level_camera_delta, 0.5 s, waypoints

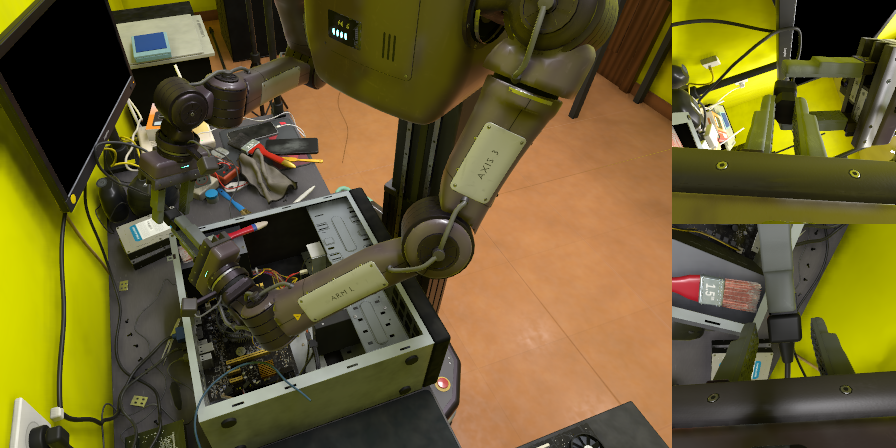R -300 609 625, -26 94 -20, -59 -32 -74, 46. L -281 626 602, -68 -28 68, 42 -90 5, 15. Base. Camera 901, 0 72 70, 100 0 0

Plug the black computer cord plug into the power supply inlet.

R500500500500500501468 L500500500500500500493 B500500500
